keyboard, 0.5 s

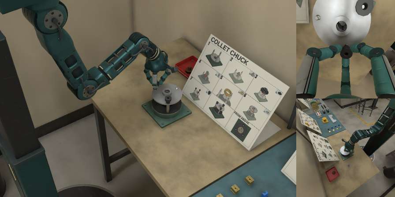R 20 1123 1238, 0 100 0, -93 0 -37, 22, tips 0 -18 152, 17 10 152, -17 10 152. Base. Camera 2101, -1 70 71, 100 1 0

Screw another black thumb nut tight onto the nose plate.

> f8 x15 index -2 -1 -1 middle 2 -1 -1
